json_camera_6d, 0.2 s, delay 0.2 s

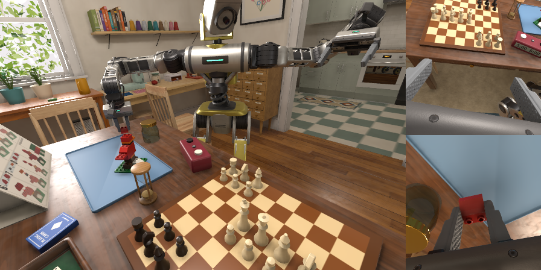R -369 -32 867, -1 79 61, -93 21 -30, 30. L 441 -234 594, -59 79 -16, -58 -28 76, 110. Base. Camera 428, -6 -90 -43
{"right": {"position": [-0.369, -0.032, 0.867], "rotation": [0.368, 0.568, -0.736, -0.930, 0.213, -0.301], "gripper": 0.030}, "left": {"position": [0.441, -0.234, 0.594], "rotation": [-0.562, -0.539, -0.628, -0.585, -0.278, 0.762], "gripper": 0.110}, "base": [0.000, 0.000, 0.000]}

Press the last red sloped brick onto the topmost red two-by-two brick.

{"right": {"position": [-0.360, -0.035, 0.846], "rotation": [0.625, 0.489, -0.609, -0.778, 0.320, -0.541], "gripper": 0.000}, "left": {"position": [0.441, -0.234, 0.594], "rotation": [-0.561, -0.539, -0.628, -0.585, -0.279, 0.762], "gripper": 0.110}, "base": [0.000, 0.000, 0.000]}
